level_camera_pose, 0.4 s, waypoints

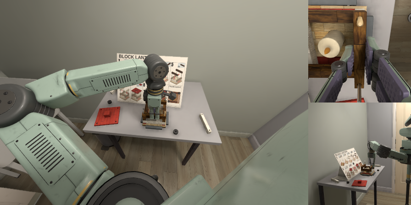R 3 414 332, 0 100 0, -10 0 -99, 15. Base. Head -30 45. Camera 1330, 0 71 71, 100 0 0
R501603333500600500490500401015 B500500500 E500500

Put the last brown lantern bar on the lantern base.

R501604333500600500490500401030 E501500
